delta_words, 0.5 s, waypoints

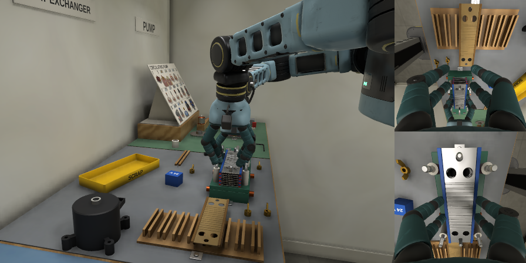R 115 288 802, 0 100 0, 98 0 -20, 52, tips 19 -34 131, 19 34 131, -19 34 131, -19 -34 131. L 75 209 601, 4 98 17, -98 0 19, 37, tips 18 26 131, 19 -26 131, -19 -26 131, -19 27 131. Base. Camera 374, 1 25 97, 100 -3 0

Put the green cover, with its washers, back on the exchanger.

R right 1 down 1 away 2 tipaway 0 close 15t500513498i500480496m500480496r500521496 L right 0 tipaway 0 open 1t500500500i500499500m500500500r500500500 B500500500
